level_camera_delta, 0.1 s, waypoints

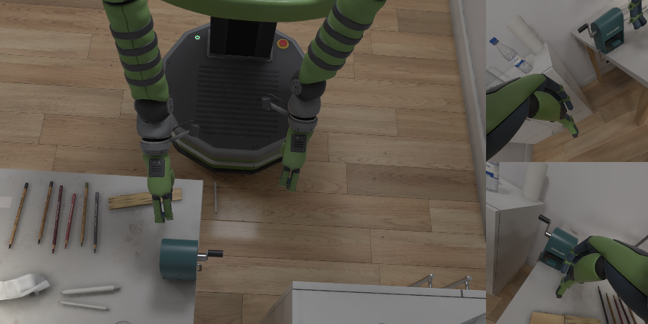R -89 1185 405, 7 97 -22, -4 -22 -97, 30, tips 15 18 147, 23 63 143, 6 63 143. L 193 1191 506, 0 100 0, 3 0 100, 35, tips 15 -16 146, 23 -66 144, 6 -66 143. Camera 2015, 7 91 40, 100 -7 0

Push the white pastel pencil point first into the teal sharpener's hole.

R499500500502500500499t500500500i500500500m500500500 L500502500500500500499t500500500i500500500m500500500
